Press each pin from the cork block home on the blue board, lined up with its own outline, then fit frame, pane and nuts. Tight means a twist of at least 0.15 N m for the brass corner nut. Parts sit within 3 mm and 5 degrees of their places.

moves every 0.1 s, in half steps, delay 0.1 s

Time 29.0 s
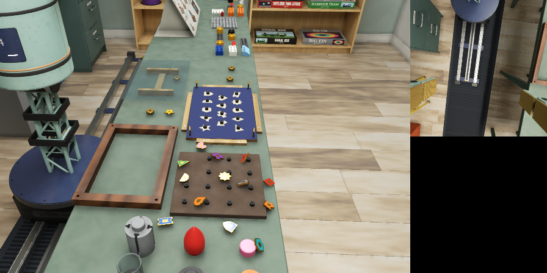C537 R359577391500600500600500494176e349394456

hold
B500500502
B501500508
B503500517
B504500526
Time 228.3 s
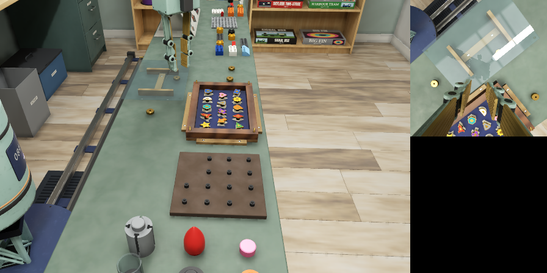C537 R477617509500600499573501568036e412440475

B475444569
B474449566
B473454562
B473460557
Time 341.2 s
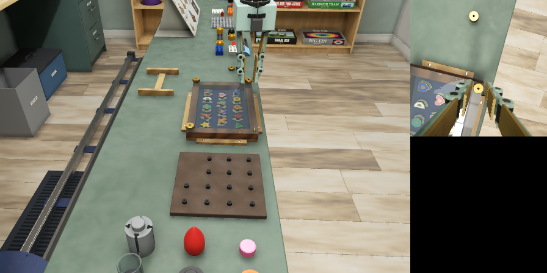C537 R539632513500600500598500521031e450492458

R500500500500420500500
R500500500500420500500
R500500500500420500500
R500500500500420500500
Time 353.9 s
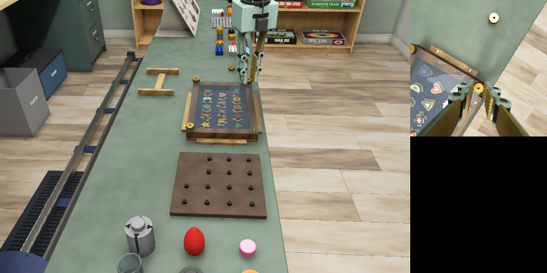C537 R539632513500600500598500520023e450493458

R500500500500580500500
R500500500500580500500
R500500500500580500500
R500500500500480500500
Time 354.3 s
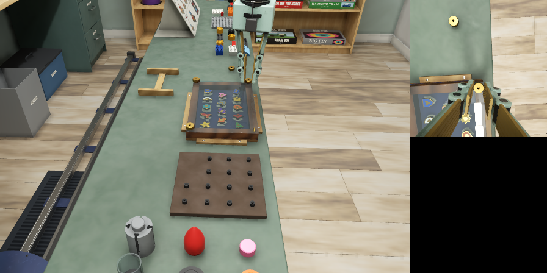C537 R539632513500600500592500461023e450492458

hold
hold
hold
hold
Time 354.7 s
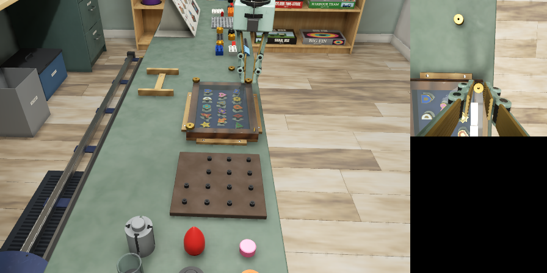C537 R539632513500600500599500483023e450493458

R500500500500520500500
R500500500500542500500
R500500500500554500500
R500500500500556500500
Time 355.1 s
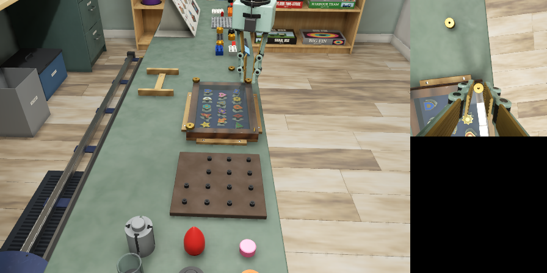C537 R539632513500600500592500460023e450493458

R500500500500556500500
R500500500500552500510
R500500500500532500509
hold
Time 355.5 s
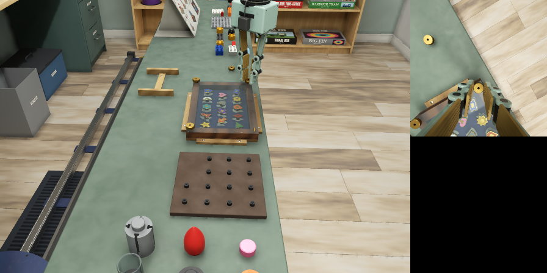C537 R539632513500600500573500431028e450493458

hold
R500496500
R498482506
R495470513500496500500
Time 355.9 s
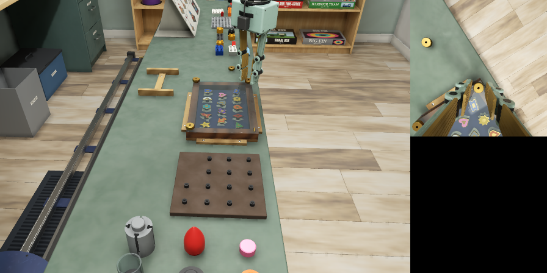C537 R539631513500600500572500431033e450492458

R491472527500476500500
R491482539500452500504
R489492543500440500500
R489496537500436500500
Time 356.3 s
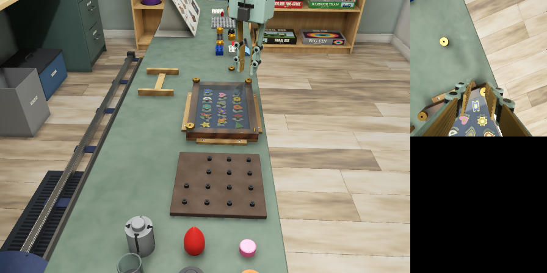C537 R537626520500600500590500456037e447492462

R493500534500436500500
R491500533500436500500
R492502531500434500500
R492500529500434500500
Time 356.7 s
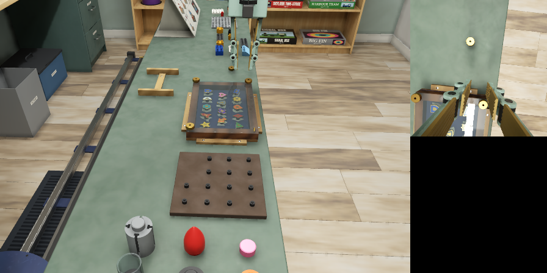C537 R535626528500600499600500505037e446494466

R493500527502436501500
R491500529502436501500
R493498527502436501500
R492500529500436500500
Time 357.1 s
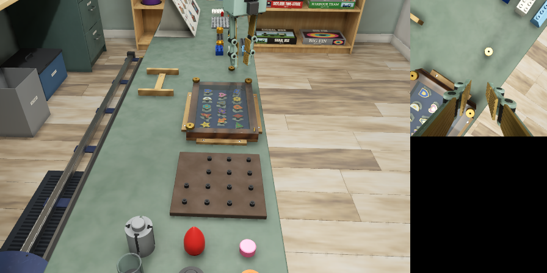C537 R533626534500600500585500552037e445496469

R493502527500436500500
R491502527500436500500
R493500527502434501500
R492500531503434499500
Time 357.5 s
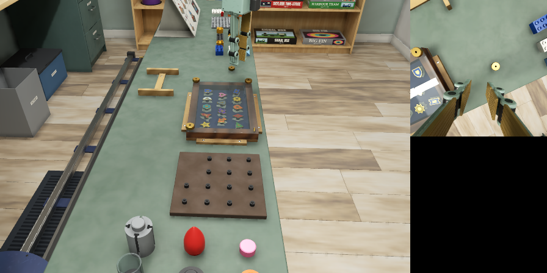C537 R531626540500600499550501587037e444499473

R492500531501436498500
R492500531500436500500
R492502531500436500500
R491506533500436500500
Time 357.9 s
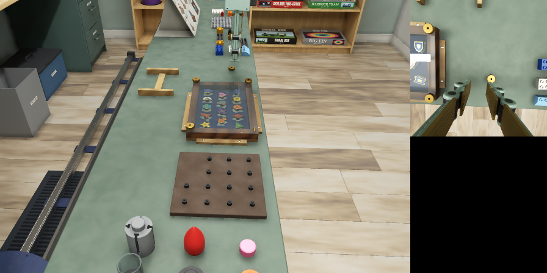C537 R530626547500600499502501600037e443502477

R489510537502436501500
R489518537502440501500
R494524526500460500500
R497526512501482498500
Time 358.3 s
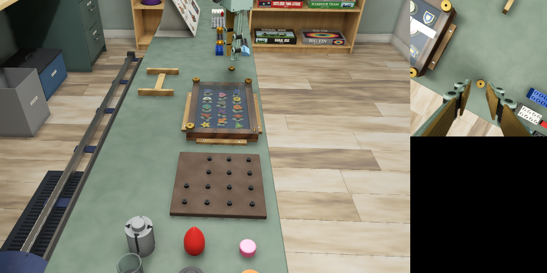C537 R527630554500600499461501592037e443507482

R499520502
hold
R500498500
hold
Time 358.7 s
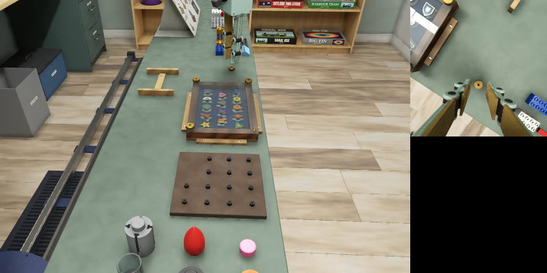C537 R527632554500600500459500591037e443507482

R500502500
R502514501
R502528501
R502534501
R502530501
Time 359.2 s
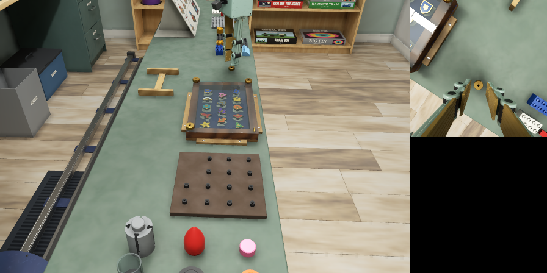C537 R528636554500600500459500591037e444510482

R502524501500500500500
R500520500
hold
R498502499
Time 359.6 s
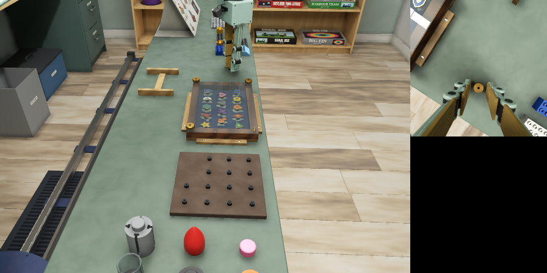C537 R528641554500600500459500591037e444512483

hold
R500500500
hold
R500500500500500500463
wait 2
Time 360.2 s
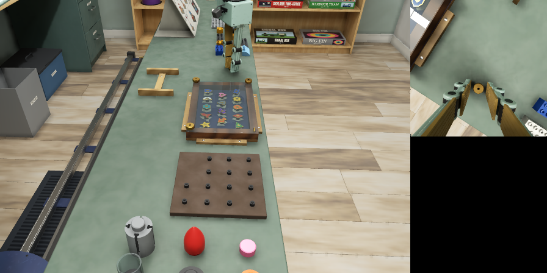C537 R528641554500600500459500591037e444512483

hold
hold
hold
R502492501
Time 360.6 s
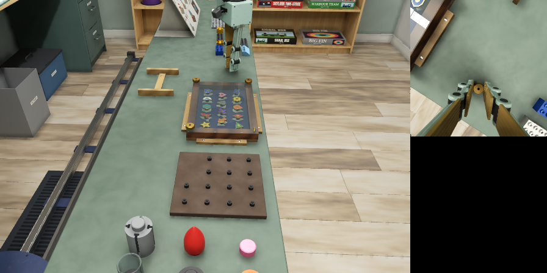C537 R528641554500600500459500591023e444512483

R502480501
R500468500
R498464499
R498472499
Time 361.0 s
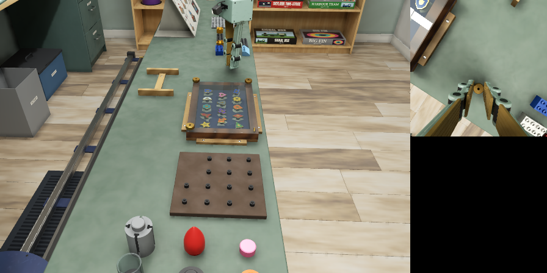C537 R528636554500600500459500591023e443509482

R500486500
hold
hold
hold
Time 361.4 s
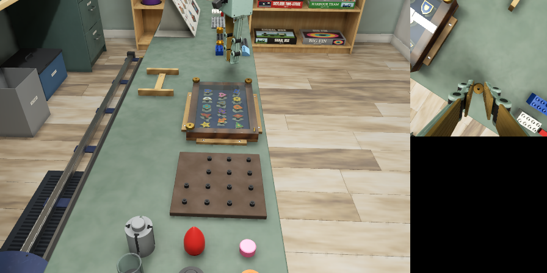C537 R528634554500600500459500591023e443509482

R500480494
R502462484500496500500
R504460448500476500500
R507478414499454502500
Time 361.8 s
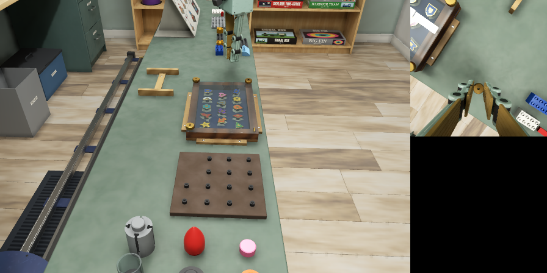C537 R528628552501600500456500590023e442502478

R508488395501440503500
R507494397499434502500
R507500402497432501500
R507500408496430500500
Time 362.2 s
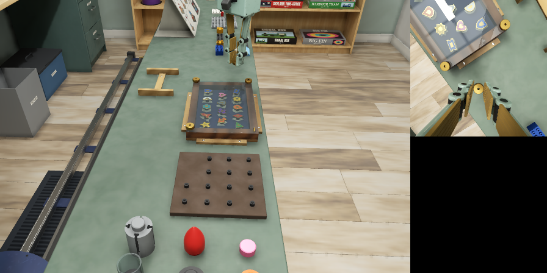C537 R530626529501600502420499560023e443489465

R507498414496430500500
R506498416497430501500
R505498418497430501500
R507500419497430501500
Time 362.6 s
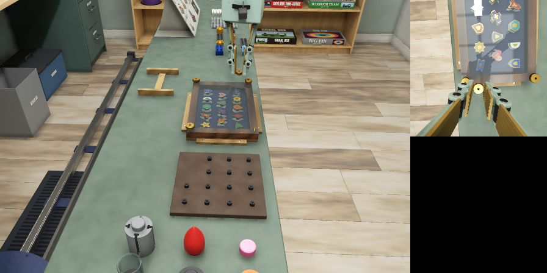C537 R531626510500600501401500511023e444482454

R506500421497430501500
R506500421498430499500
R504500420498432499500
R504498420497432501500
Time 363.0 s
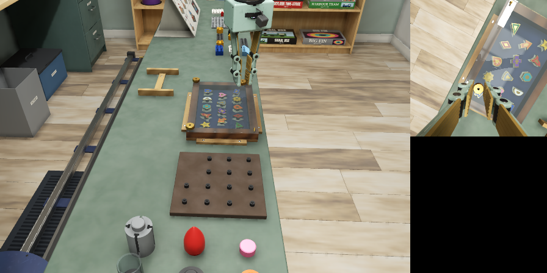C537 R533627493500600501409501458023e445477445

R507498419497430501500
R507500419497430501500
R507500414498430499500
R506498410498430499500
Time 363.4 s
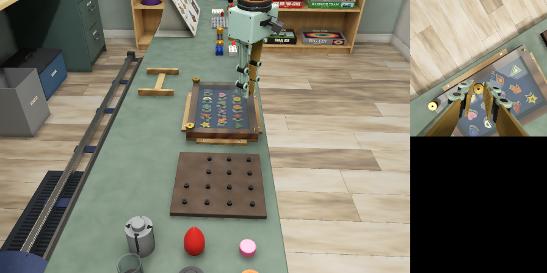C537 R534626475500600501443501418023e446472434

R507500403498432499500
R507500402497436501500
R506502405497444501500
R505504418497454501500
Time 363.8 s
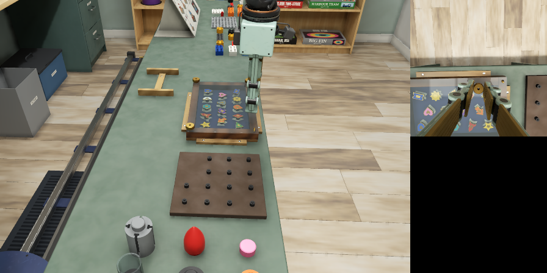C537 R536626454500600501490501401023e447469422

R504510443498472499500
R503514471
R501512492
R501506498
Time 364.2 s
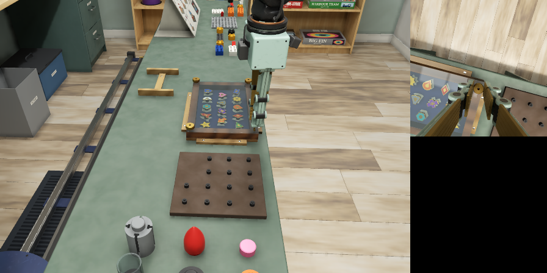C537 R537629443500600501507501400023e449469418

hold
hold
hold
R497504501
R497508501
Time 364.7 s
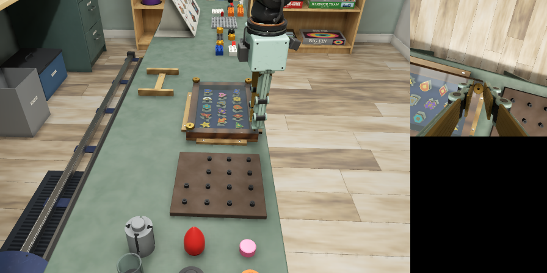C537 R537629443500600500507500400023e449469418

R498512499
R500512500
R500512500
R500508500
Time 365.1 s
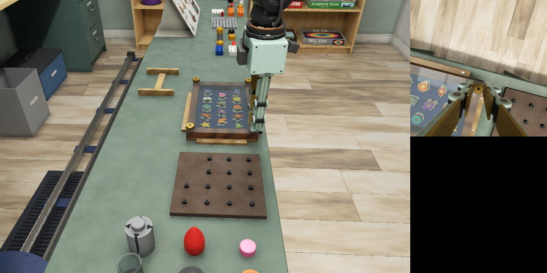C537 R536632443500600500507500400023e450470419

R500504500500498500500
R500500500500500500500
hold
hold
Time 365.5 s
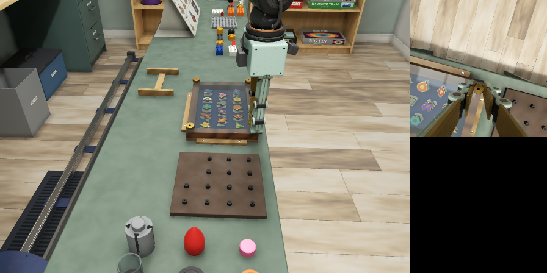C537 R536632443500600500507500400023e450471419

hold
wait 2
R500500500500534500500
R501500498500568500500
R501500498500580500500
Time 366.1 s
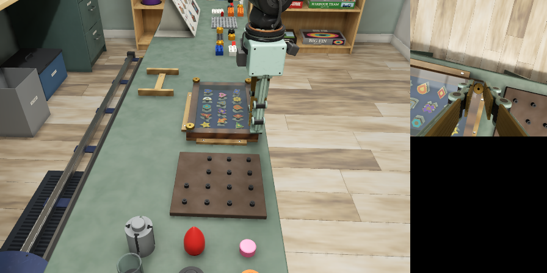C537 R536632443500600500489500401023e450471419

R501500498500580500500
R501500498500582500500
R501500498500582500500
R501500498500580500500
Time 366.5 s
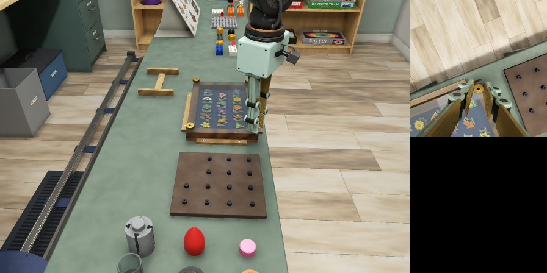C537 R536632443500600500433500426023e450471419

R501500498500580500500
R501500498500582500500
R501500498500582500500
R501500498500582500500
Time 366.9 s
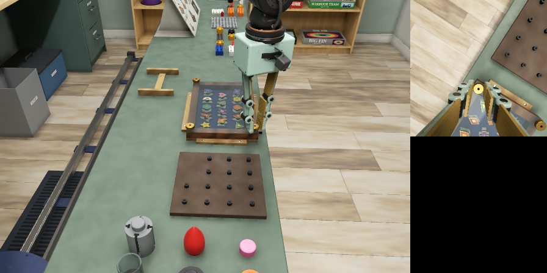C537 R536632443500600500402500479023e450471419

R501500498500580500500
R501500498500580500500
R498500499500582500500
R498500499500582500500
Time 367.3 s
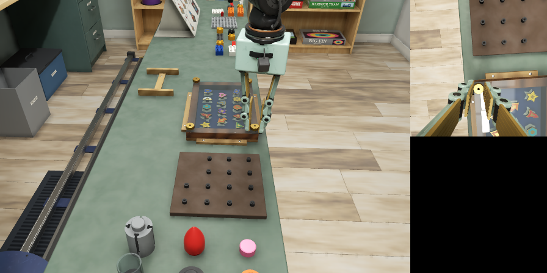C537 R536632443500600500408500540023e450470419

R498500499500580500500
R499500497500580500500
R498500499500582500500
R500500500500582500500
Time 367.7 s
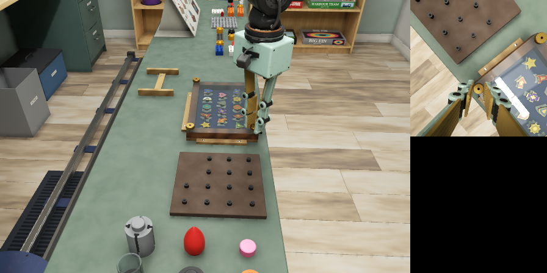C537 R536632443500600500449500586023e450470419

R500498500499580502500
R500498500499580502500
R500498500500582500500
R500498500501582498500
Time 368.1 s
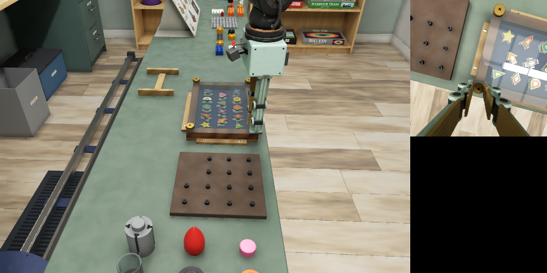C537 R536632443499600500509500600023e450470419

R500498500500582500500
R500498500500580500500
R500498500500580500500
R500498500500582500500
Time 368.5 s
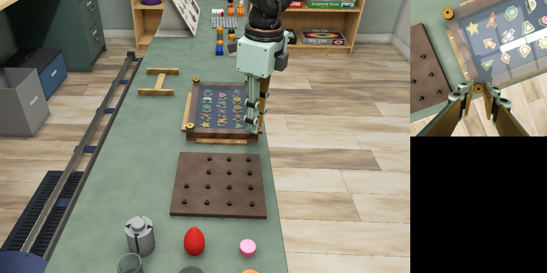C537 R536632443500600500565500576023e450470419

R500498500500582500500
R500498500500580500500
R500498500500580500500
R502498501500582500500
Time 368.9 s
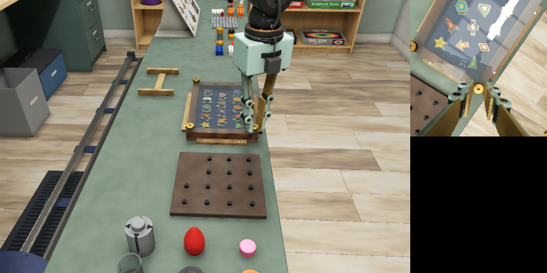C537 R536632443500600500597500523023e450470419

R502498501500582500500
R502498501500580500500
R502498501500580500500
R502498501500582500500
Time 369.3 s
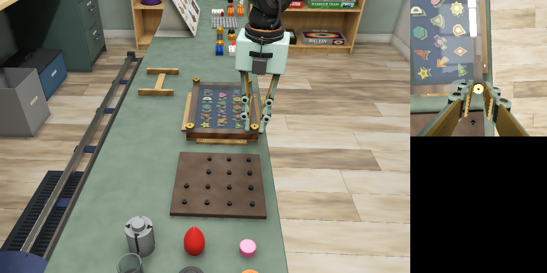C537 R536633443500600500592500462023e450471419

R502498501500582500500
R501498498500580500500
R501498498500562500510
R500498500500530500508
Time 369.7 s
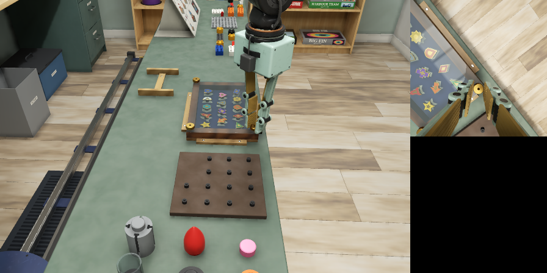C537 R536633443500600500554500416023e450471419

hold
hold
R500502500500480500500
R498502499500448500500
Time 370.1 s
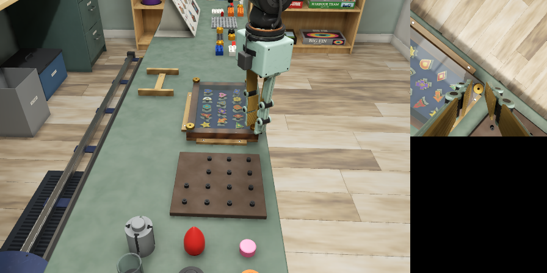C537 R536632443500600500549500413032e450471419

R498500499500426500500
R499500497500420500500
R501500498500420500500
R500500500500420500500
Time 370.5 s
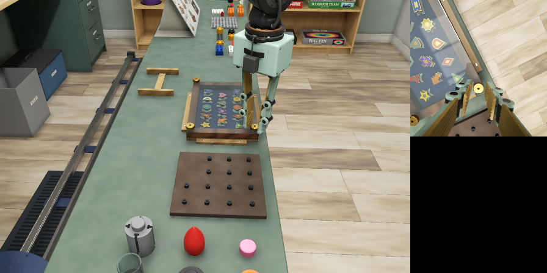C537 R536632443500600500587500451031e450470419

R499500502500418500500
R500500500500420500500
R500500500500420500500
R500498500500420500500
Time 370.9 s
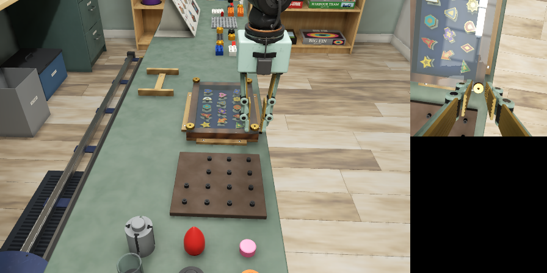C537 R536632443500600500599500511031e450470419

R500500500500420500500
R500500500500420500500
R500500500500420500500
R500500500500420500500
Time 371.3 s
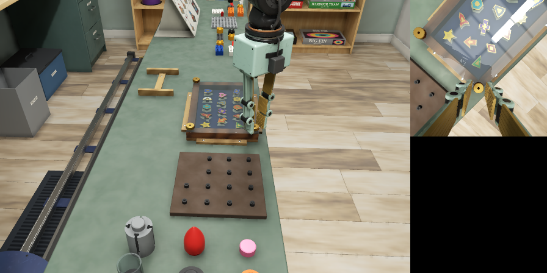C537 R536632443500600500574500567031e450470419

R500500500500420500500
R500500500500420500500
R500500500500420500500
R500500500498420499500
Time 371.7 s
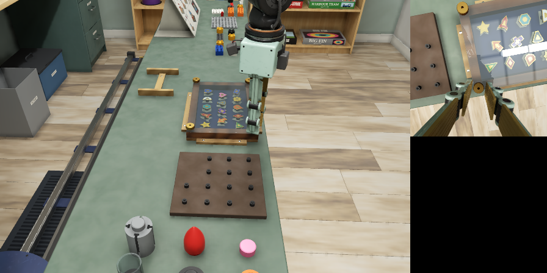C537 R536632443500600501522499598031e450470419

R500500500498420499500
R500500500500420500500
R500500500500420500500
R500500500500420500500
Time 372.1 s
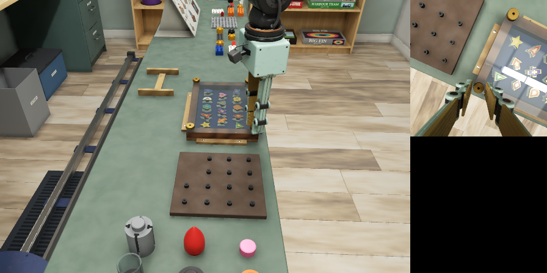C537 R536632443500600500461500592031e450470419

R500500500500420500500
R500500500500420500500
R500500500500420500500
R500500500500420500500
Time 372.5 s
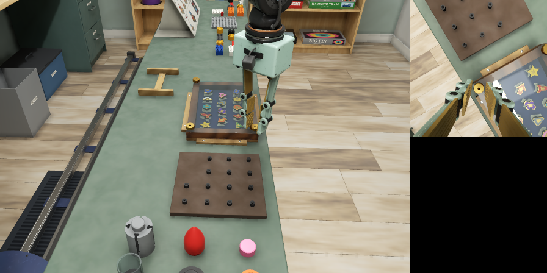C537 R536632443500600500415500553031e450470419

R500500500500420500500
R500500500500420500500
R500500500500420500500
R500500500500420500500
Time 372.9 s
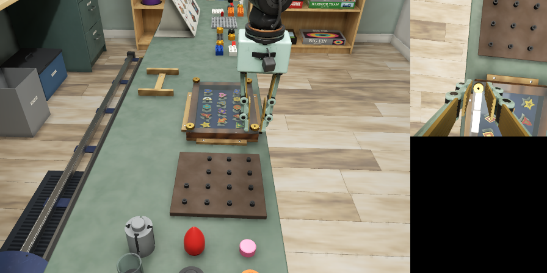C537 R536632443500600500400500494031e450471419

R500500500500420500500
R500500500500420500500
R500500500500420500500
R500500500500420500500
